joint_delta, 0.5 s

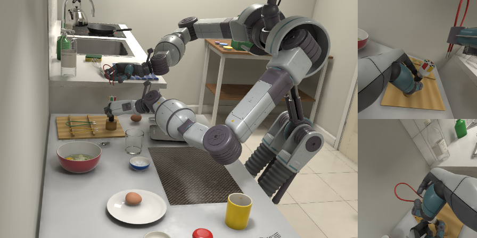R joints 91 63 -94 123 -7 -59 172, 745 -203 244, 69 61 -39, 65 -76 -3, 9, tips 24 37 133, 26 76 136, 9 55 81. L joints 64 23 -71 101 -3 -51 126, 732 -178 94, 29 -77 -57, -94 -35 0, 8, tips 22 -38 153, 24 -76 154, 9 -56 78. Torso joints 482. Base. Camera 853 1611 808, -23 -90 -37, -97 20 11

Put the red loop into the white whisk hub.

R246467748490386512509491t500504499i501495498m500500500 L499500500500500500500492t501491498i501509497m500500500 B500500500
